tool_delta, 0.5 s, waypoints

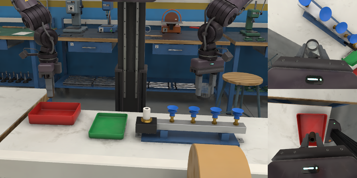R -311 370 1004, 0 100 0, -7 0 100, 23. L 259 340 950, 0 100 -1, -92 0 -40, 44. Base. Camera 475, 0 33 94, 100 -1 0

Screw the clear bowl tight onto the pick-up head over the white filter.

R501499500500500500490 L500606482500500500490 B500500500
